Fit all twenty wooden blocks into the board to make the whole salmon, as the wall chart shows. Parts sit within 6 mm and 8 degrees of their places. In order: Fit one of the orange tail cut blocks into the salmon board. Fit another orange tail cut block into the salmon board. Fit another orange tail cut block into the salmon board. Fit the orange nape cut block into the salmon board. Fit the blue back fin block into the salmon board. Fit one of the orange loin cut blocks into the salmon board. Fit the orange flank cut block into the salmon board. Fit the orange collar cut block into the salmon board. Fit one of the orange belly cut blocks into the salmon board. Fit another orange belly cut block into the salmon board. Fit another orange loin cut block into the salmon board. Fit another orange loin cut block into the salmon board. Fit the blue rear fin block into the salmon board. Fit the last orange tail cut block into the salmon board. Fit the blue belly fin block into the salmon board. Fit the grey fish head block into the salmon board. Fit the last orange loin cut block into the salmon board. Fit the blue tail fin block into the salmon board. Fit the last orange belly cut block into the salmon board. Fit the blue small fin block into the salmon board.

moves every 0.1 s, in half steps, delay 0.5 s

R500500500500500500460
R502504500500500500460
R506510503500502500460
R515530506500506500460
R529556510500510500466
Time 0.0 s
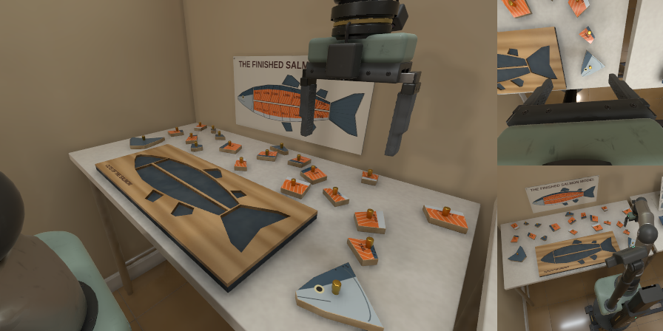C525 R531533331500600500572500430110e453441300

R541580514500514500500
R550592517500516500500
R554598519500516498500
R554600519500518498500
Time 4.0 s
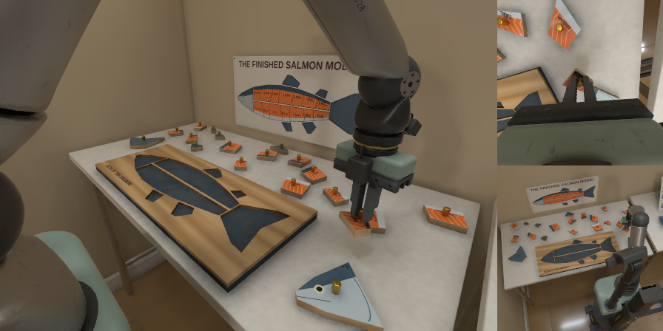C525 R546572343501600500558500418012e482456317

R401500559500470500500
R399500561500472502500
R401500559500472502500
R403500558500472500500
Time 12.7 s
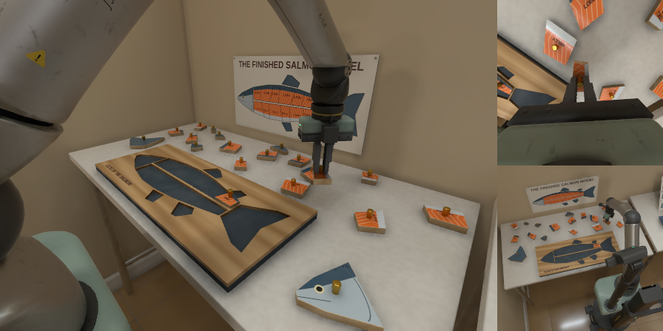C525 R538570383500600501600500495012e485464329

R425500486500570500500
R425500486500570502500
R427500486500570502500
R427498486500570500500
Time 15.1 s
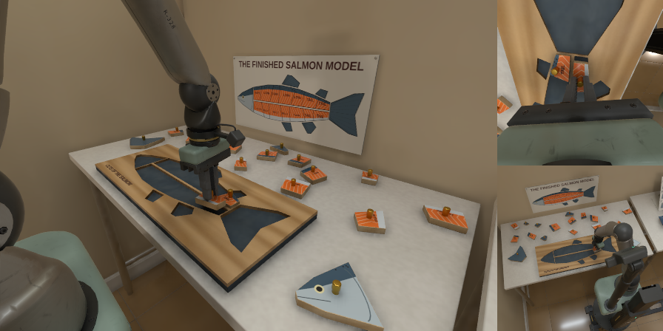C525 R474579371500600500447500415012e444447328

R500508500
R500508498
R500508500
R500508500
R500510500
R503508496
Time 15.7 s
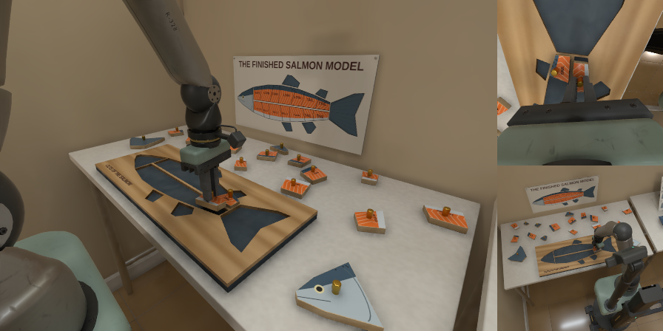C525 R475580371500600499447499415012e444447329

R507506495
R507504495
hold
hold
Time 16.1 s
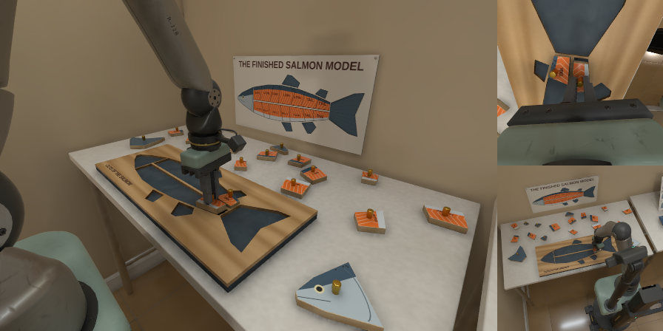C525 R474581371500600499447499415012e445448330

hold
R502502498500500500513
hold
hold
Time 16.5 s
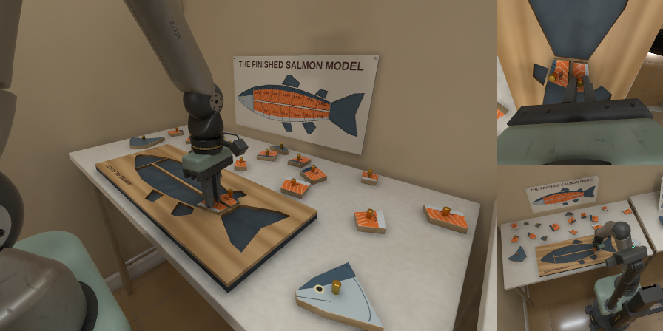C525 R475583371499600499447499415012e446448331

hold
R500494502
R500486500
R504474501
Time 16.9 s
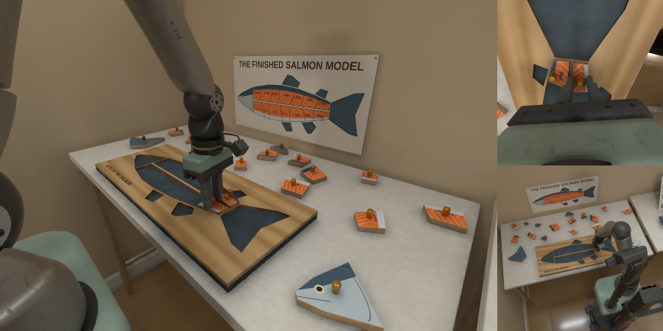C525 R476583370500600499447499415025e446448331

R510460503500496500500
R531462512498488498507
R561476524499478496500
R586492534497468494500
R602498538497462494500
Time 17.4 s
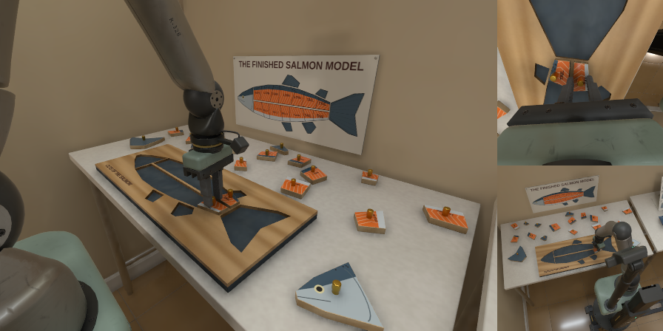C525 R476581370500600499447499415025e446448330

R609500543497460492500
R613502543499460492500
R612500541499460492500
R613500541499458490500
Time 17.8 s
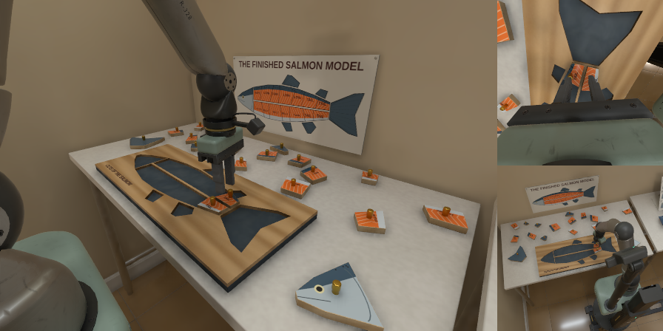C525 R486574374502600499458500409032e446447327

R611500543501458490500
R613500543503458490500
R613500543503460490500
R611500543503460490500
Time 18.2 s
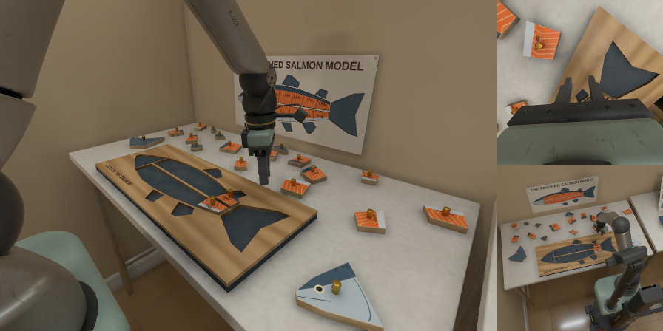C525 R510574383508600498487499401032e457453336

R611500543503458492500
R611500543503458492500
R613500545505460491500
R611500545507460491500
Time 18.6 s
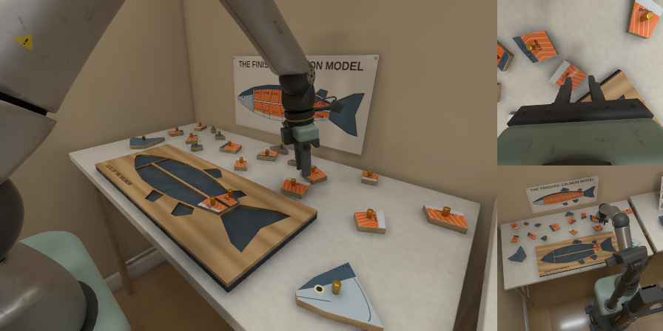C525 R535574392514599502519500402032e470462341

R606500540507462493500
R596500537507464495500
R573500530505472495500
R542502518503484496500
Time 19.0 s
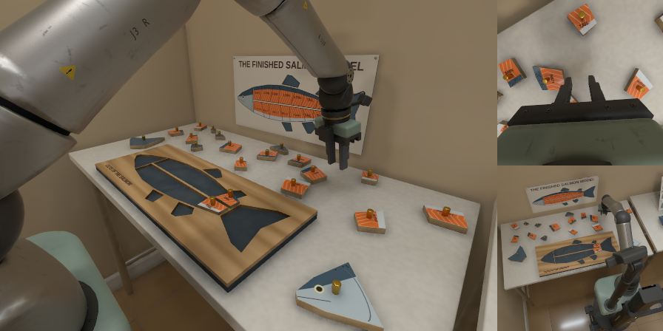C525 R559574402518598509548499412032e486474343

R517500510
R507500505502498498500
hold
hold
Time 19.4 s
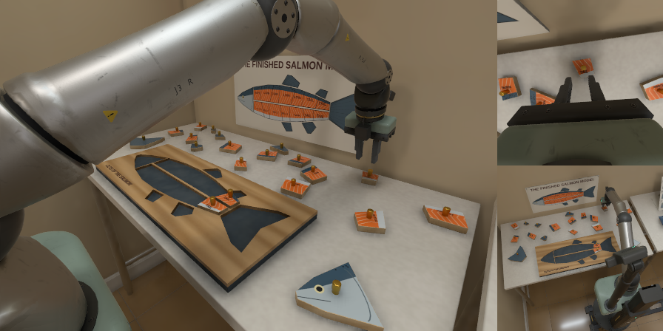C525 R581574410518597518571500429032e501494343

R498514500
R498528500
R498540500
R500544500
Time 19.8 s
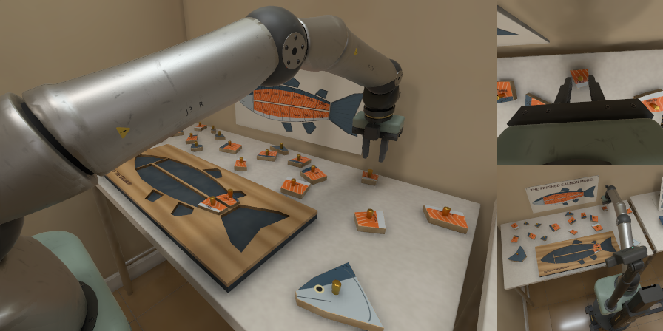C525 R585574412518596520574500433032e505502343

R500538500
R500526500
R500514498
R500508500
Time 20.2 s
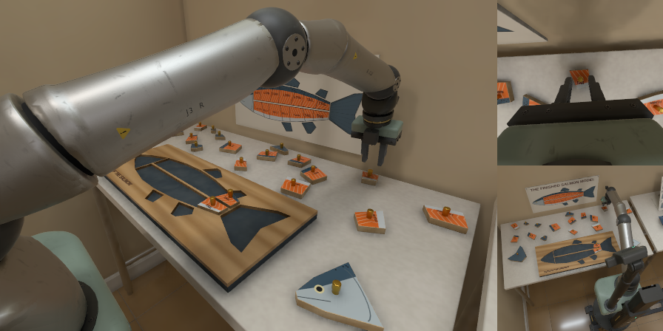C525 R585578412519596521574500433032e505503343

hold
hold
R500500500500500500468
hold
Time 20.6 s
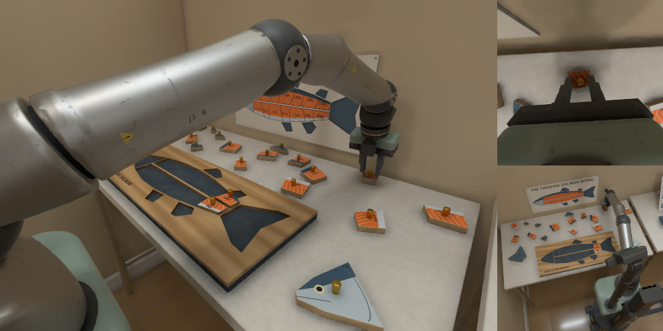C525 R585586411519596521574500433032e506506344

hold
hold
hold
hold
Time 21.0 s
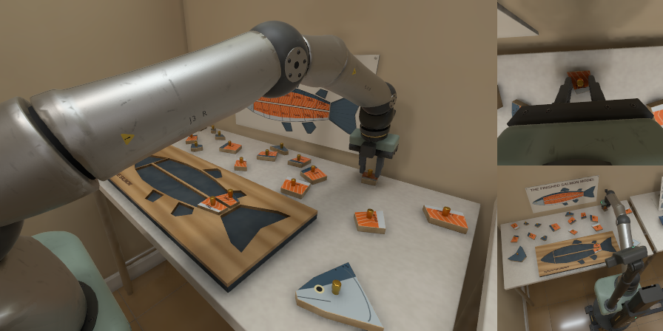C525 R585586412519596521574500433032e506507344

R500492500
R500482500
R498462500
R492444499
R473436492
R449442487
R422460479
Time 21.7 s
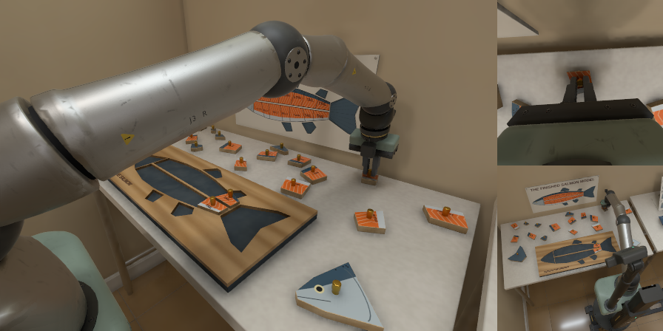C525 R585586412519596521574500433012e506506344

R401482475500502502500
R389494471
R385498470
R385500470
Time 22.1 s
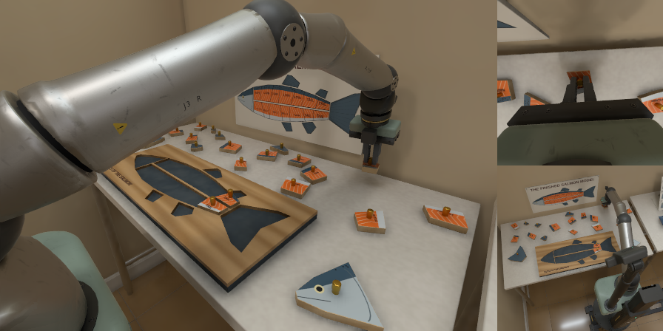C525 R582575411519596521574500433012e504498342

R385500468
R385500470
R385500470498502500500
R387502471
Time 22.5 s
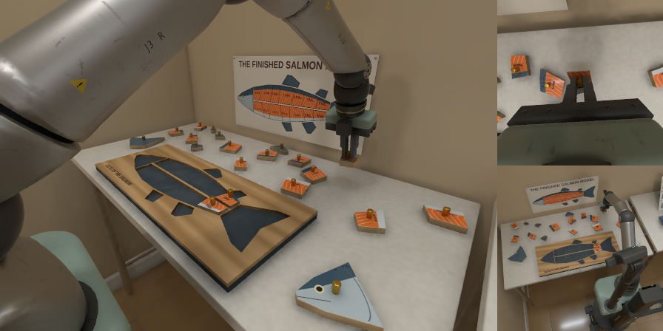C525 R562570406519596521573500432012e491475337

R387500471
R387500471500500502500
R385500470
R385500470500502502500
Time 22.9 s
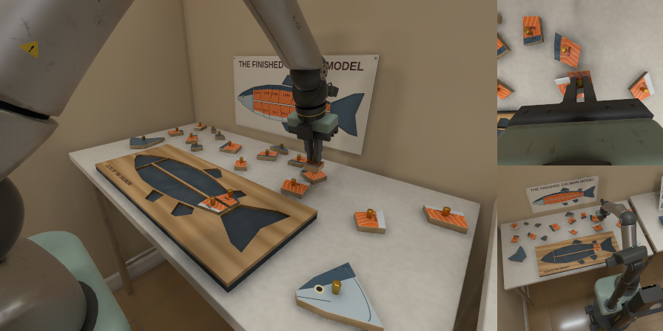C525 R537570399519596521573500432012e477460332

R385500470
R387500471
R389500471
R395502472
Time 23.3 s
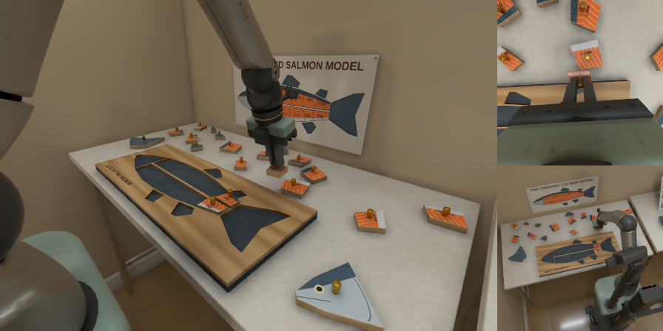C525 R512570393519596520573500431012e461451328

R404504475
R432514483
R459524490500502500500
R482526496
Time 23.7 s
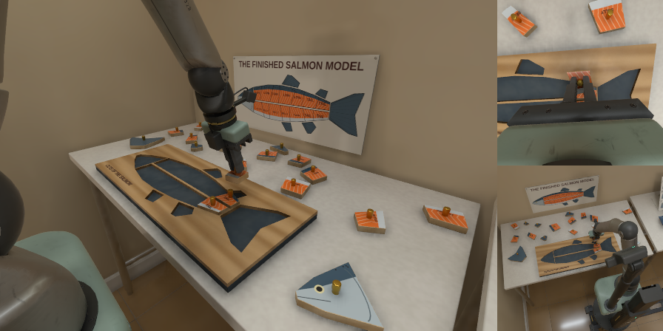C525 R486570386519596521572500431012e447445322

R494518499
R502512500
R502512500
R500508500
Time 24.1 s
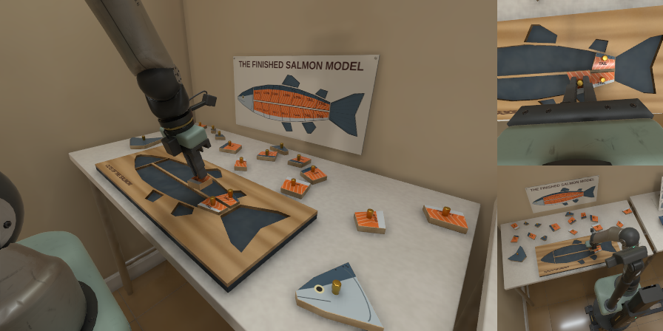C525 R466571381519596520572500431012e438442318

R500506500
hold
hold
hold
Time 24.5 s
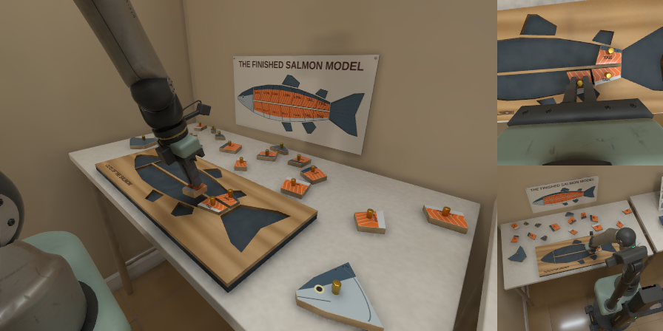C525 R464575381519596520572500430012e437443321

R500502500
R500504500
R500506500
R500508498
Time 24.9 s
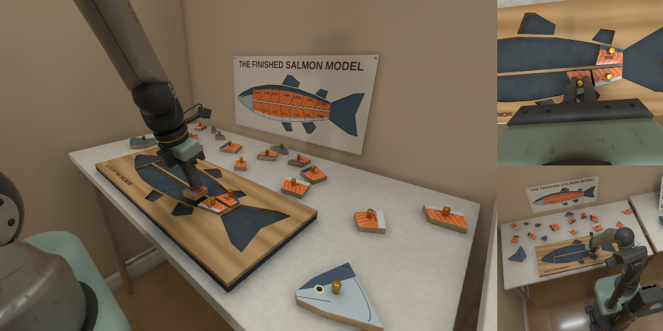C525 R464577381519596520572500430012e437444323

R500510498
R500510500
R500510502
R500510500
R500510500
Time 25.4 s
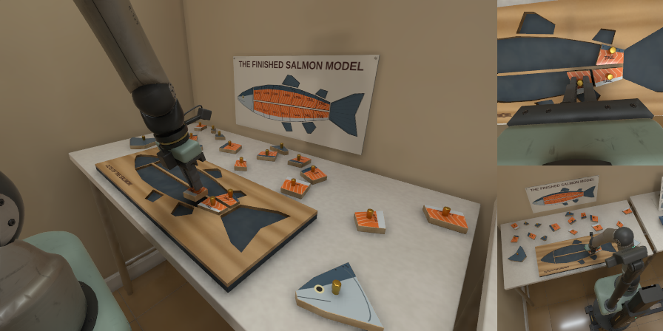C525 R464578381519596520572500430012e437444324

R500508498
R504506497
R507506495
R507506495
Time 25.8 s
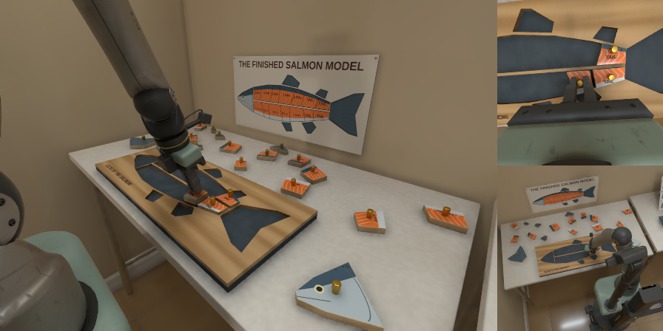C525 R464580381519596520572500430012e436445326

hold
R502502498
hold
hold
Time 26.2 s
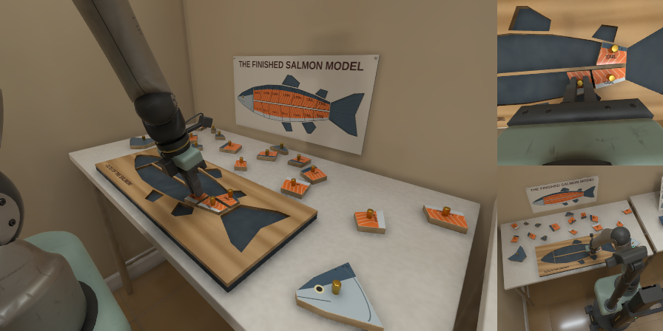C525 R465582380519596520572500430012e436446328

R500502500500500500513
hold
hold
hold
R502494500
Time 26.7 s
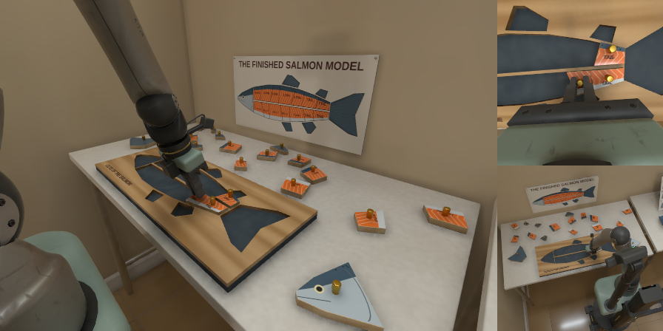C525 R466582380519596520572500430012e437446328

R500486500
R504472503500502500500
R511458510
R531460524500508500507
R556478548498514502500
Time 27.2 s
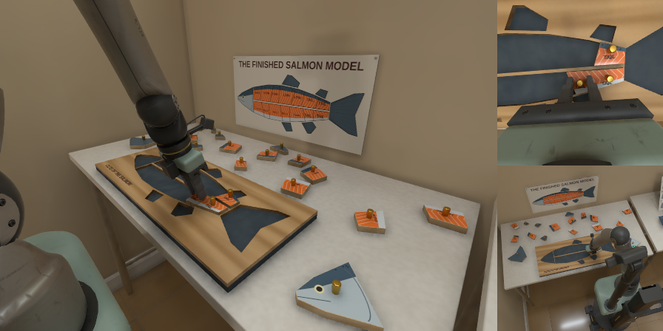C525 R466582380519596520572500430025e437446329

R576494567497518504500
R589498576497522504500
R594498581498524502500
R596500583498524502500
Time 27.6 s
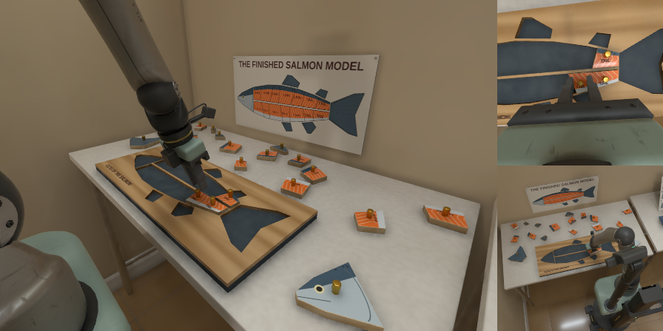C525 R468575381520596520570500429025e438444323

R596500582498524502500
R596500582500524502500
R594500581500522502500
R594500581500522502500
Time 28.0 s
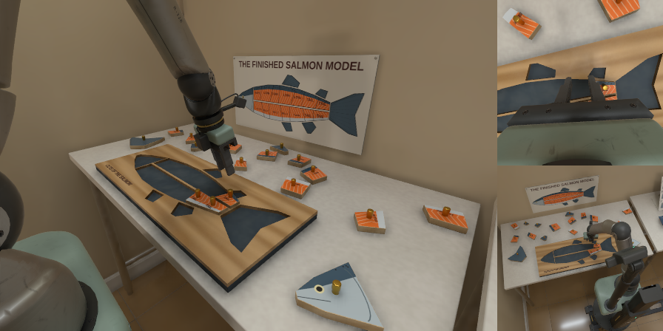C525 R485573396520597515559500419032e445448331

R596500582500524502500
R596500583500524502500
R590500579502522502500
R581500571502520500500
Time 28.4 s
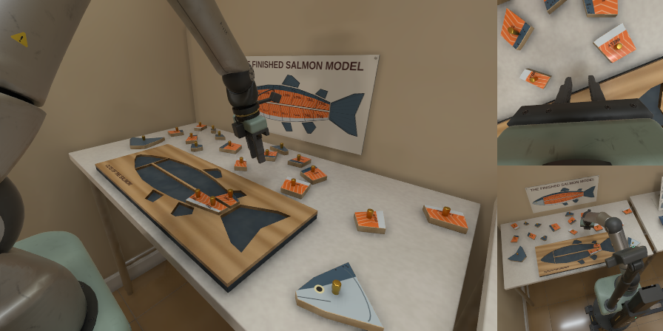C525 R506574414520597509543500410032e456459345

R565500557500516500500
R540504536500510500500
R518504517
R507500507
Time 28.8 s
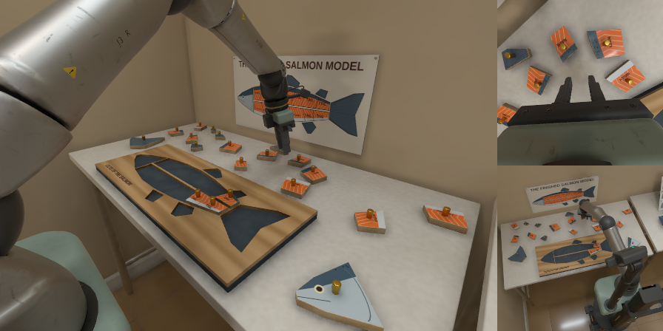C525 R527574432519598505526499404032e467477359

hold
hold
hold
R498514500
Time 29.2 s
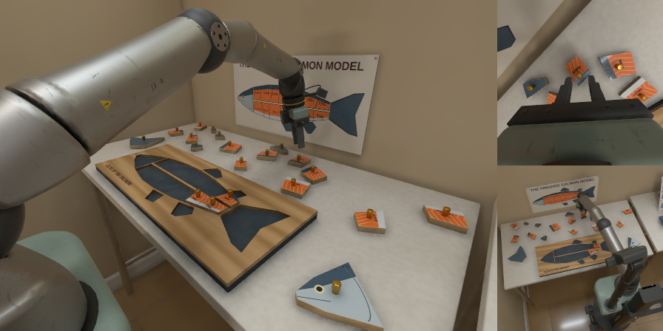C525 R538575442518598502516499401032e477499367

R498530500
R500540500
R500542500
R500538500
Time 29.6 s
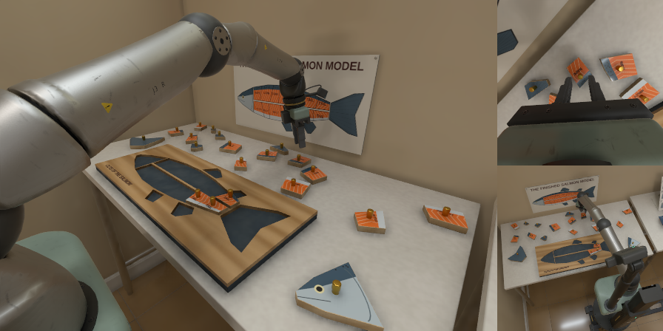C525 R539574442519598503516500401032e478501367

R500528500
R500514500
R500506500
hold
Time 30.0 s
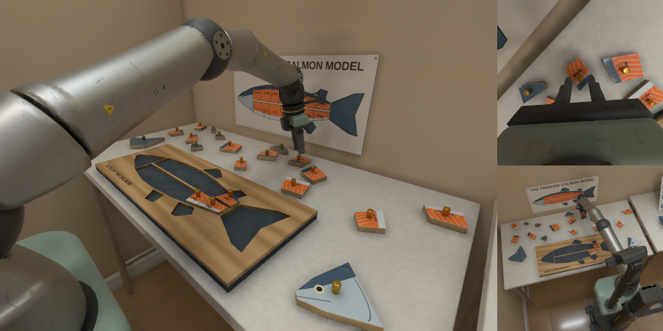C525 R539581442519598503516500401032e478502368

R500502500
R500500500502500500469
hold
R500500500500500500500
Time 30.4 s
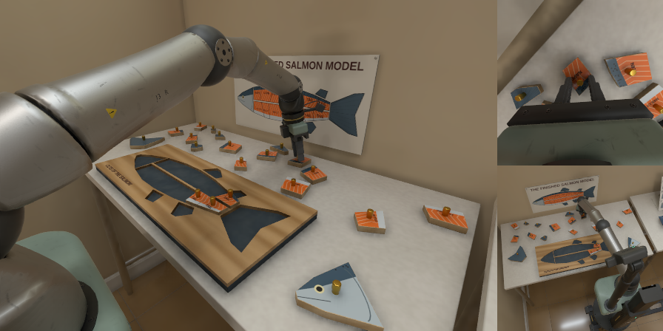C525 R539586442519598503516500401032e478505369

hold
hold
hold
R500494500
